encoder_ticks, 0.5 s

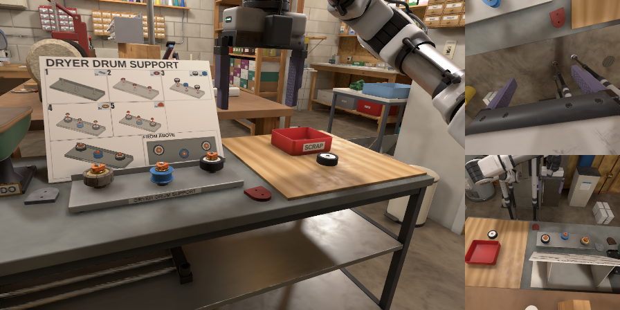R joints 18 112 -61 115 -56 105 -73, 488 263 1033, 0 0 -100, 0 -100 0, 110. Torso joints 511. Base. Camera 104 494 1105, 84 -42 -35, -43 -90 4
2256,3327,1358,3352,1407,3238,1214,110,511,0,0,2048

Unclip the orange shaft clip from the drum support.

2259,3328,1361,3354,1408,3239,1215,110,511,22,41,2048
